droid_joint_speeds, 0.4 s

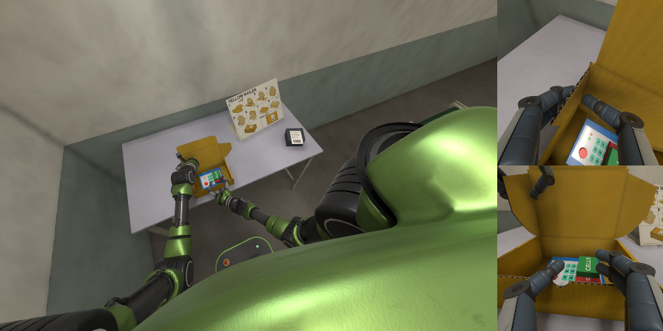R joints -26 -5 60 143 -30 -60, 535 -24 89, 99 6 -12, 7 -99 11, 45, tips 0 -32 145, 12 30 147, -12 30 147. L joints -17 5 88 11 -36 108, 654 100 186, 66 30 -68, 41 -91 0, 11, tips 0 12 142, 12 -12 144, -12 -21 146. Torso joints 763. Base. Camera 88 -30 972, 45 -21 -87, -42 -91 0

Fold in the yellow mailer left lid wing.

[0.00, 0.00, 0.00, 0.00, 0.00, 0.00, 0.58, 0.000, 0.000, 0.000, 0.000, 0.000, 0.000, 0.000, 0.000, 0.000, 0.17, -0.10, -0.07, 1.30, -0.27, -1.74, 0.73, 0.000, 0.025, 0.008, 0.000, -0.036, 0.009, 0.000, -0.019, 0.004, 0.000, 0.000, 0.000, 0.000]
